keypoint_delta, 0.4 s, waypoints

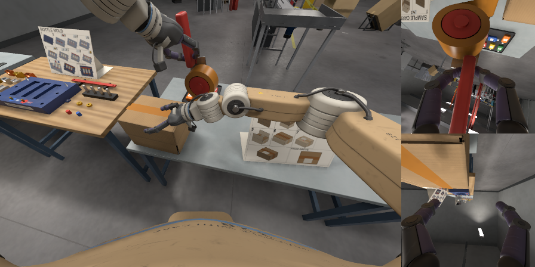R -169 366 354, -84 47 27, -30 0 -95, 104, tips 0 -61 146, 0 60 147. L -36 180 438, 45 66 60, -89 34 29, 15, tips 0 16 146, 0 -16 146. Base. Head 0 52. Camera 636, 0 79 61, 100 0 0

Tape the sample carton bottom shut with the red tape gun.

R500500500501500505498500496t500500500i500499500 L500500501513494496486504504t500471485i500542470 B486469524 E499500
